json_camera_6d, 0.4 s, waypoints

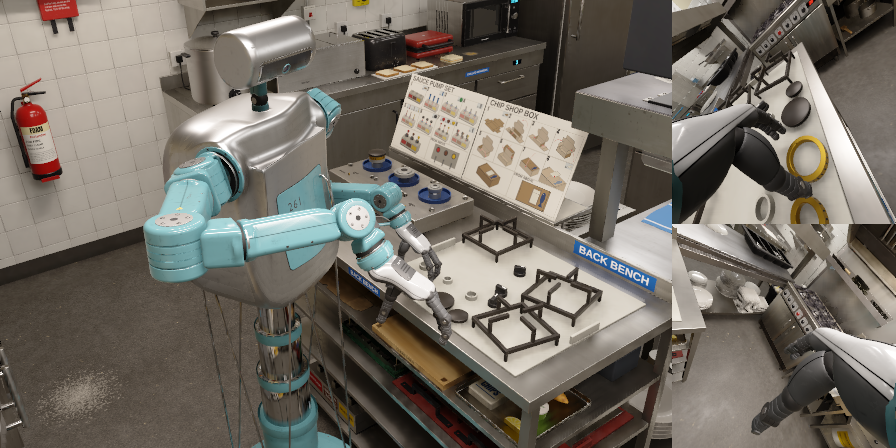R 133 177 1114, 5 88 47, 89 18 -43, 96, tips 15 -12 123, 21 106 124, 4 106 125. L 220 131 1754, 5 88 47, -80 -25 55, 82, tips 15 1 124, 21 -96 125, 4 -95 125. Base. Camera 1006, -5 -88 -47
{"right": {"position": [0.133, 0.177, 1.114], "rotation": [0.458, -0.440, 0.773, 0.888, 0.176, -0.426], "gripper": 0.096, "thumb": [0.015, -0.012, 0.123], "index": [0.021, 0.106, 0.124], "middle": [0.004, 0.106, 0.125]}, "left": {"position": [0.220, 0.131, 1.754], "rotation": [-0.597, 0.401, -0.694, -0.801, -0.247, 0.546], "gripper": 0.082, "thumb": [0.015, 0.001, 0.124], "index": [0.021, -0.096, 0.125], "middle": [0.004, -0.095, 0.125]}, "base": [0.000, 0.000, 0.000]}

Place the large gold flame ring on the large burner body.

{"right": {"position": [0.133, 0.177, 1.114], "rotation": [0.458, -0.440, 0.773, 0.888, 0.175, -0.426], "gripper": 0.096, "thumb": [0.015, -0.012, 0.123], "index": [0.021, 0.106, 0.124], "middle": [0.004, 0.106, 0.125]}, "left": {"position": [0.215, 0.138, 1.751], "rotation": [-0.609, 0.397, -0.687, -0.792, -0.253, 0.555], "gripper": 0.081, "thumb": [0.016, 0.001, 0.124], "index": [0.021, -0.095, 0.125], "middle": [0.004, -0.095, 0.125]}, "base": [0.000, 0.000, 0.000]}
